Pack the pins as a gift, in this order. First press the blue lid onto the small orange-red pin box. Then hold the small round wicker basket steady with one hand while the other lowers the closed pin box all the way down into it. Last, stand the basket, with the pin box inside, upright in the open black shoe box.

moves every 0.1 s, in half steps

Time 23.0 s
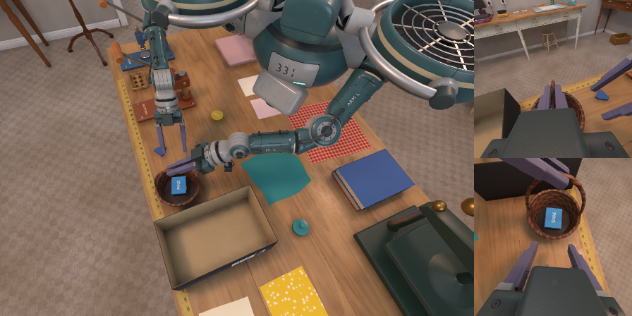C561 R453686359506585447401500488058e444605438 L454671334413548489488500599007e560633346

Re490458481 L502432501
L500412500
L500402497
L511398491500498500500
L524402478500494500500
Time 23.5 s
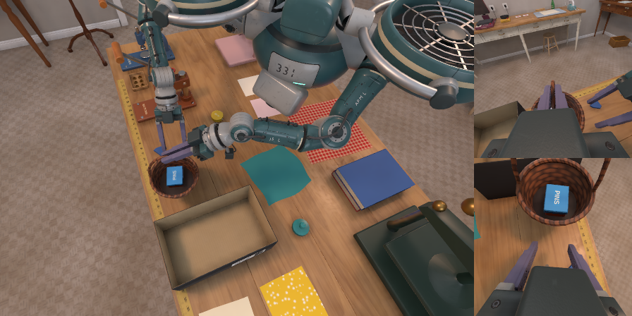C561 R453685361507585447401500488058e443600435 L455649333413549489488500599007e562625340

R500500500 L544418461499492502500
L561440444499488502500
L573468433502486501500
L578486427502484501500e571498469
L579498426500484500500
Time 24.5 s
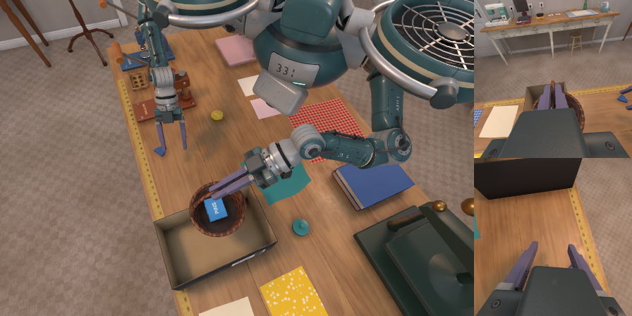C561 R453685361507585447401500488058e443600435 L492636300418548468464500593007e593622328

L542516460
L520524480500496500500
L504522495
hold
hold
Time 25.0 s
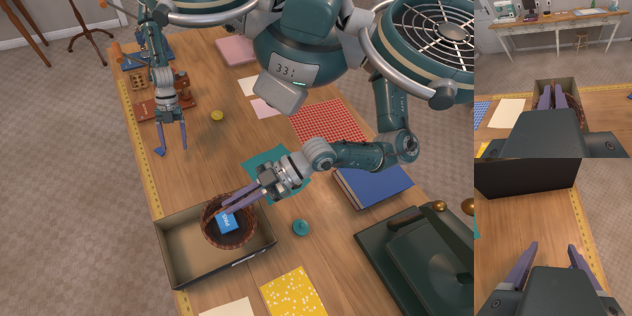C561 R453685361507585447401500488058e443600435 L497640295420548465460500592007e598624329

hold
L500512500
L500530500
L500556500
L500578500
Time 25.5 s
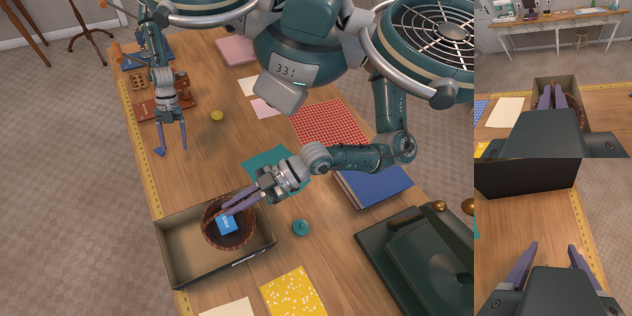C561 R453685361507585447401500488058e443600435 L497646295420548465460500592007e598627330

L500594503
L500598503
L502584501
L500566500
L500546500
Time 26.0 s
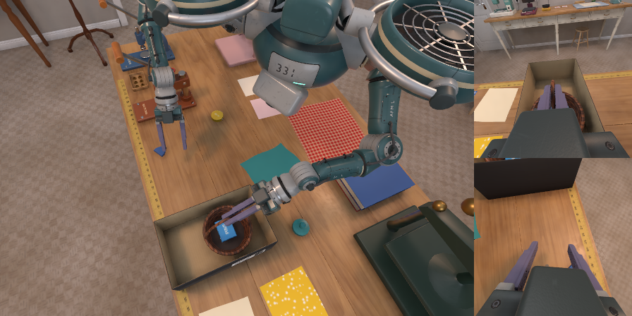C561 R453685361507585447401500488058e443600435 L497668295419548465460500592007e597636335

L500528500498500499529
L500514500
hold
hold
hold
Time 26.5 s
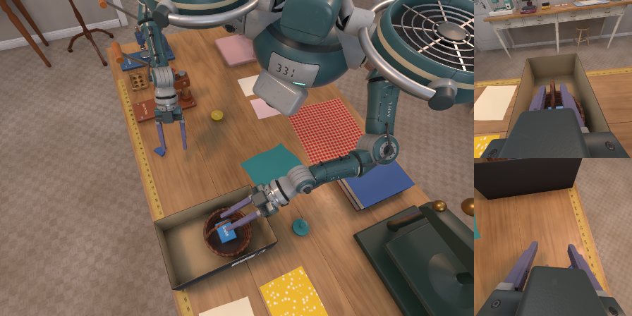C561 R453685361507585447401500488058e443600435 L497672295420548465460501592031e597637336

hold
hold
hold
L507492504
L518480507
L532466515e541486495
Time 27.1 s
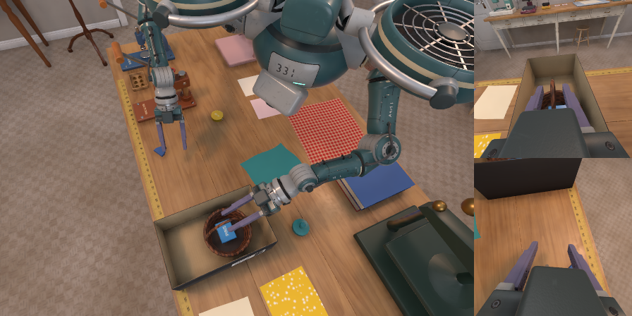C561 R453685361507585447401500488058e443600435 L499670296420548465460501592036e599637336

L543452518
L547446519
L546446521
L535458517
L522472511
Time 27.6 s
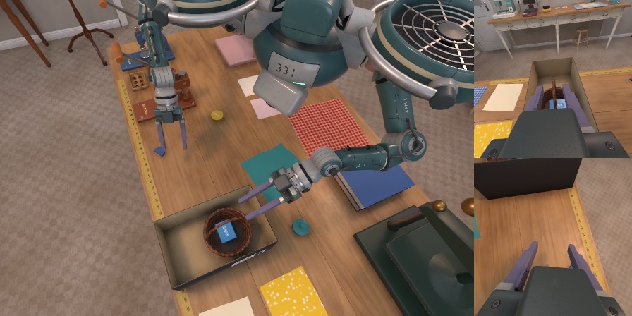C561 R453685361507585447401500488058e444600435 L510658301420548465460501592036e612632336

L509488505
hold
hold
L500500500
hold
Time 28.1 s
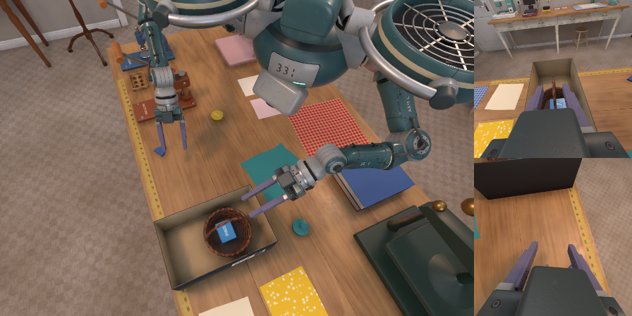C561 R453685361507585447401500488058e444600435 L511656301420548465460501592036e613631336

hold
hold
hold
hold
hold
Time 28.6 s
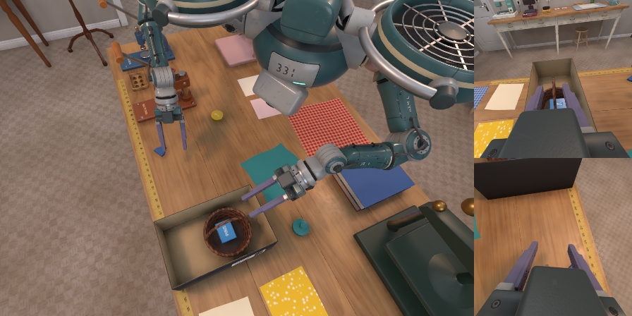C561 R453685361507585447401500488058e444600435 L511656301420548465460501592036e613631336

done
